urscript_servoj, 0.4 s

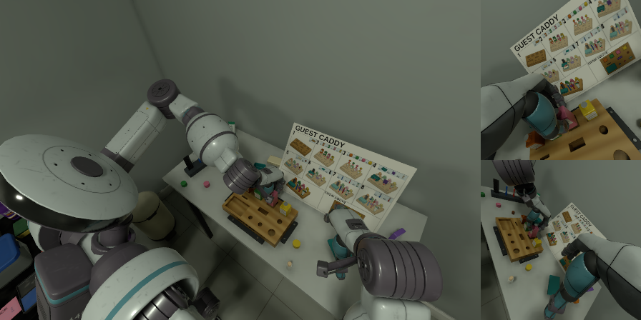R joints 38 69 40 126 98 -99 -1, 493 -453 1035, 0 1 -100, 83 56 0, 119, tips 21 -14 152, 30 130 154, 6 130 155. L joints 141 11 -97 119 66 -91 109, 589 -185 914, 0 0 -100, -100 1 0, 29, tips 21 -33 153, 34 -82 154, 9 -82 154. Torso joints 280. Camera 221 -454 1634, 45 50 -74, 63 -76 -13
servoj([0.6658, 1.2022, 0.6982, 2.2049, 1.7150, -1.7251, -0.0212]) # right
rq_move(0) # right
set_thumb([0.021, -0.014, 0.152]) # right
set_index([0.030, 0.130, 0.154]) # right
set_middle([0.006, 0.130, 0.155]) # right
servoj([2.4667, 0.1866, -1.6848, 2.0709, 1.1533, -1.5892, 1.8970]) # left
rq_move(193) # left
set_thumb([0.021, -0.033, 0.153]) # left
set_index([0.034, -0.082, 0.154]) # left
set_middle([0.009, -0.082, 0.154]) # left
set_torso([0.280])

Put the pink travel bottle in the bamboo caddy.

servoj([2.4532, 0.1774, -1.7061, 2.0764, 1.1190, -1.5942, 1.9130]) # left
rq_move(224) # left
set_thumb([0.022, -0.050, 0.148]) # left
set_index([0.033, -0.074, 0.152]) # left
set_middle([0.008, -0.075, 0.151]) # left
